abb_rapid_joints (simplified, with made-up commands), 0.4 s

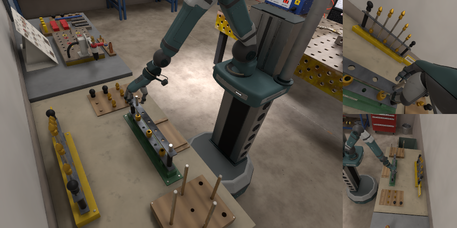R joints 16 26 123 -8 1, 561 -127 170, 3 0 -100, 96 -28 3, 33, tips 15 22 125, 24 70 126, 6 70 126. Torso joints 628. Base. Camera 881 586 837, -43 -59 -69, -83 55 5
MoveAbsJ [15.9,26.0,123.0,-7.7,0.6], v10, fine, tool0;
g_MoveTo 33.0;
Set_thumb [15.1,22.4,124.6];
Set_index [23.7,70.4,125.6];
Set_middle [5.9,70.5,125.5];
Set_torso [627.7];
Set_base [0.0,0.0,0.0];

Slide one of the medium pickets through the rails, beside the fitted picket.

MoveAbsJ [14.8,25.4,122.9,-6.9,0.6], v30, fine, tool0;
g_MoveTo 32.6;
Set_thumb [15.1,23.3,124.7];
Set_index [23.6,70.8,125.8];
Set_middle [5.9,70.4,125.6];
Set_base [-0.1,0.0,0.0];
